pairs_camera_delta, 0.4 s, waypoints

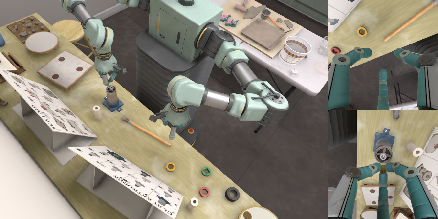R -250 -129 1041, -10 55 83, -87 35 -34, 9, tips 0 -13 146, 10 6 146, -11 6 146. L 33 71 916, -10 55 83, -78 -56 27, 52, tips 0 34 147, 29 -17 147, -30 -17 147. Base. Camera 989, 10 -55 -83

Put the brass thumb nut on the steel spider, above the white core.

R: position x=+12 y=+7 z=-2 rotation rx=+2.2 ry=-14.0 rz=-20.8 grip=-9 thumb thumb_x=+0 thumb_y=+8 thumb_z=-4 index index_x=-10 index_y=-6 index_z=-6 middle middle_x=+8 middle_y=-5 middle_z=-5 | L: position x=+0 y=+0 z=+0 grip=-1 thumb thumb_x=+0 thumb_y=-1 thumb_z=+0 index index_x=+0 index_y=+0 index_z=+0 middle middle_x=+0 middle_y=+0 middle_z=+0 | base forward=+0 left=+0 turn_left=+0.0
